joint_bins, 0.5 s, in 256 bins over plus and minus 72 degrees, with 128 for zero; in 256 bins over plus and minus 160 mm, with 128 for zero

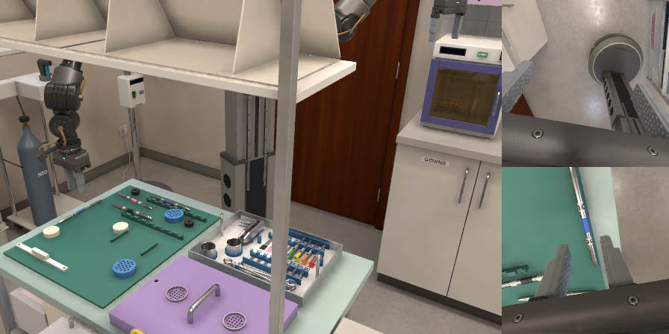R joints 71 122 -123 96 -41 6 -51, 4 -711 97, 0 1 -100, -91 -41 0, 34. L joints -12 140 26 114 -72 46 139, 400 412 510, 0 0 -100, 0 -100 0, 110. Torso joints 928. Base. Camera 1314 -957 760, -75 50 -43, 55 83 1

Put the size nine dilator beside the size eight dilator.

140 121 108 120 139 126 128 41 128 128 128 128 128 128 128 255 128 128 128 128
